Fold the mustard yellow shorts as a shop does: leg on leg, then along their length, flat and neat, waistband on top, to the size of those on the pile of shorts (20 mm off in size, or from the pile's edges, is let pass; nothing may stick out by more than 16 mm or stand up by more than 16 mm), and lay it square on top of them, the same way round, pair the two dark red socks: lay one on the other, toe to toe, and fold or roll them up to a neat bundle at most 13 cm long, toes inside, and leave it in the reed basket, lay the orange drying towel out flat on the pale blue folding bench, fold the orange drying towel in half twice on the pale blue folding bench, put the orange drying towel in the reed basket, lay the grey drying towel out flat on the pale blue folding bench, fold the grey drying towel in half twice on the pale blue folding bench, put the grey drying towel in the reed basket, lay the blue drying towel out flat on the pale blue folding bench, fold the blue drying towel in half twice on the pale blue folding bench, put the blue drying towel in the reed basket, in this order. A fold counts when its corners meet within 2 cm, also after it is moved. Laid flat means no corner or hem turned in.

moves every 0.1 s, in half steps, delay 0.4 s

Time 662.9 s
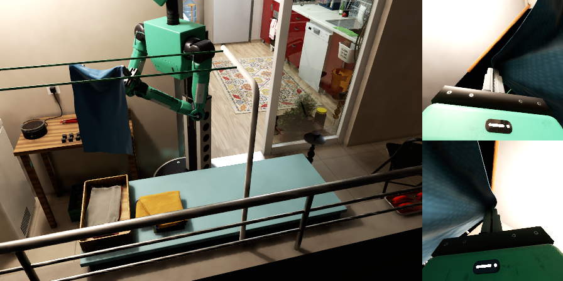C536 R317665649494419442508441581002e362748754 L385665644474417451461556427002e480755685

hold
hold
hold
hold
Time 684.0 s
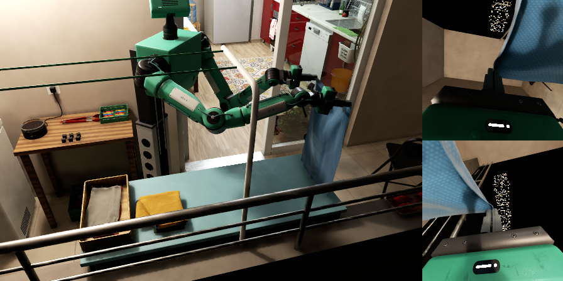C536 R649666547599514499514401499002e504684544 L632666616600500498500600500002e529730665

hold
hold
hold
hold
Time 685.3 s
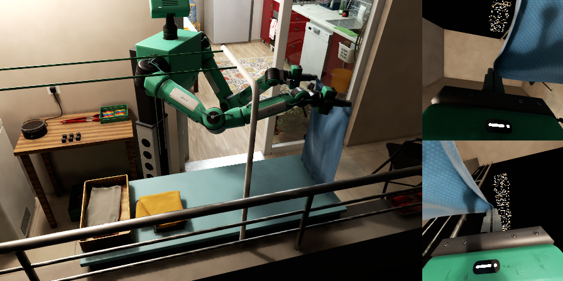C536 R649666547599514499514401499002e504684544 L632666616600500498500600500002e529730665

R463538495499500513500 L464538497500496511500e478512499
R463540495499500513500 L463538495500498511500e484512506
R463538495500500511500 L463538495500498511500e496510514
R463540495500500511500 L464540497499496513500e490510509
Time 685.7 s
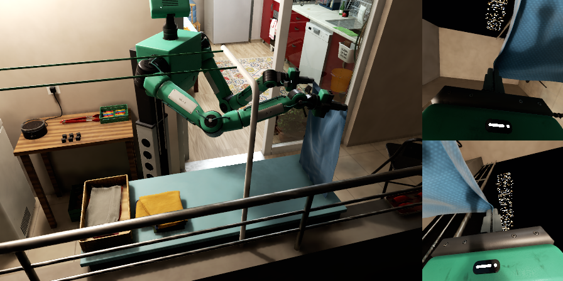C536 R644671546598519499519402500002e501687542 L628671615600505500495600500002e528732666

R463538495500498511500 L464538497499496513500
R461536494500496511500 L463536495499496513500
R459536495500494509500 L461536494500496511500e487508501
R459534495500496509500 L459534493500496511500e500506511
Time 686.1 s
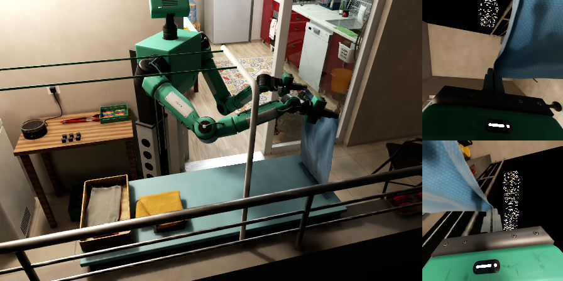C536 R636681544596528498528404500002e493693536 L619681614599515502485599499002e524736669

R460536496500496511500 L460536496500496511500e493506506
R461536498500496509500 L462536496497496512500e482508496
R460536496500496509500 L461534494498496510500e488506501
R460534496500496509500 L461534494500496511500e500504509
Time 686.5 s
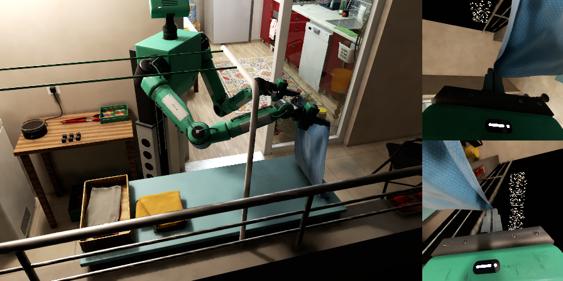C536 R628689542594534501534406501002e488696532 L612689612597522505478598499002e520737668

R462534496499496508500 L461536494500496511500e495506506
R462538496499498508500 L463536495500498511500e495506506
R462534496499498508500 L463536495498498510500e501504512
R460534496499496508500 L462536496498496510500e494506508
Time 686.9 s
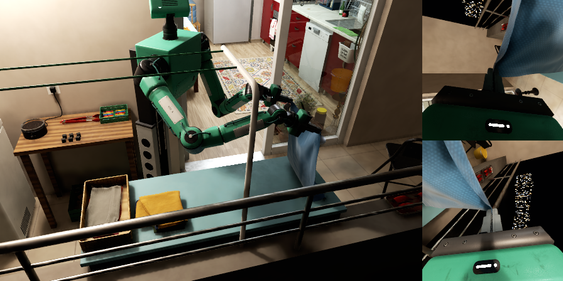C536 R620697540591540504540409502002e481699527 L604697610595530507471596497002e517740670

R460536496500496509500 L462536496499496508500e483508499
R461536494500496509500 L461536494499498508500e488506503
R461536494499498508500 L461536494498498510500e500502509
R462534496499498506500 L462536496500496511500e498504505
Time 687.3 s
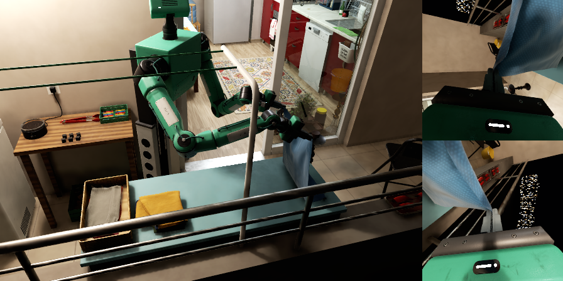C536 R612705539589546505546411503002e473701524 L596705608593537509463593495002e516741672

R462536496499496506500 L462536496500496509500e494504504
R462536496499496508500 L461536494499498508500e490506502
R462534496499498508500 L463536495499498508500e494504504
R462536496499498506500 L463536495499498508500e492504503
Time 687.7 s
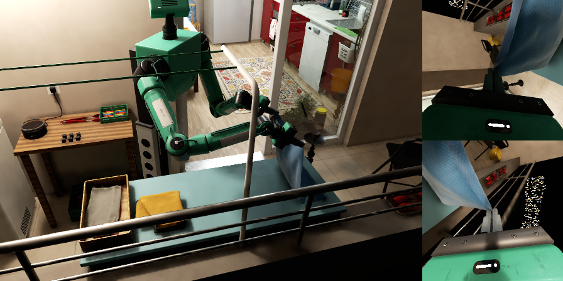C536 R603714537586551507551414504002e466703520 L587714606590543511457590494002e514743674

R463534495499496506500 L463536495499498508500e494502504
R463534495499496506500 L463534495499498508500e491504500
R471524496500498504500 L473526497499498506500e496502500
R482514501 L483514499498498504500e504498502
